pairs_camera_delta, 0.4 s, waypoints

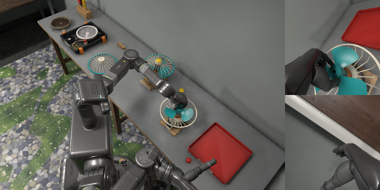R 219 246 595, 98 -20 1, 16 78 -61, 96, tips 15 -12 123, 21 106 124, 4 106 125, -13 107 122, -28 104 102. L 233 81 1334, -1 60 80, -98 16 -13, 23, tips 15 -20 124, 15 -72 125, 7 -45 63, -10 -42 56, -22 -42 51. Base. Camera 1298, 1 -60 -80

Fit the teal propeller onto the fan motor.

R: position x=+0 y=+0 z=+0 rotation rx=+0.0 ry=+0.0 rz=+0.0 thumb thumb_x=+0 thumb_y=+0 thumb_z=+0 | L: position x=+0 y=+6 z=+8 grip=-15 thumb thumb_x=+2 thumb_y=-22 thumb_z=-5 index index_x=+2 index_y=+22 index_z=-6 middle middle_x=+0 middle_y=+0 middle_z=+0 ring ring_x=-1 ring_y=+0 ring_z=+1 little little_x=+0 little_y=+0 little_z=+0 | base forward=+0 left=+0 turn_left=+0.0
